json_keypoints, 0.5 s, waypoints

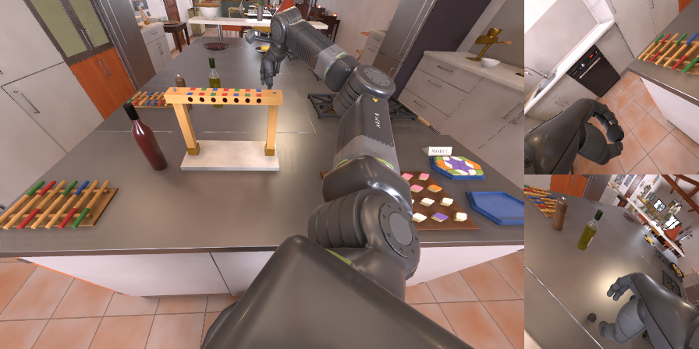R 508 -668 233, 1 -2 -100, 80 -60 2, 46, tips 15 16 124, 24 77 126, 6 78 125, -10 40 66, -22 39 60. L 396 238 141, 0 0 -100, -87 -50 0, 27, tips 15 -26 124, 24 -68 125, 6 -67 125, -10 -43 56, -22 -41 51. Base. Head -51 45. Camera 65 -66 495, 41 -55 -73, -78 -62 4
{"right": {"points": [506.4, -665.7, 352.6, 481.5, -648.1, 231.9, 534.5, -687.4, 233.3], "thumb": [14.9, 16.4, 124.2], "index": [23.6, 77.1, 125.7], "middle": [6.0, 77.6, 125.5], "ring": [-9.8, 40.2, 66.2], "little": [-21.5, 38.9, 59.6]}, "left": {"points": [396.8, 237.5, 261.4, 376.2, 226.2, 141.4, 416.8, 249.7, 141.4], "thumb": [15.5, -25.6, 124.4], "index": [24.4, -68.3, 125.4], "middle": [5.9, -66.8, 125.3], "ring": [-10.0, -43.2, 56.2], "little": [-21.8, -41.5, 50.7]}, "base": [0.0, 0.0, 0.000], "head": [-0.898, 0.786]}

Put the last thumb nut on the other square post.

{"right": {"points": [508.3, -728.9, 181.7, 479.8, -712.8, 61.6, 537.2, -745.8, 61.8], "thumb": [15.0, 16.3, 124.2], "index": [23.6, 76.9, 125.7], "middle": [6.0, 77.7, 125.4], "ring": [-9.8, 40.2, 65.6], "little": [-21.0, 39.0, 59.0]}, "left": {"points": [396.9, 238.2, 261.5, 382.8, 230.5, 141.5, 410.3, 246.5, 141.5], "thumb": [16.0, -34.6, 122.4], "index": [22.8, -63.2, 124.3], "middle": [5.9, -63.8, 124.1], "ring": [-10.3, -42.6, 55.8], "little": [-21.4, -41.5, 50.7]}}
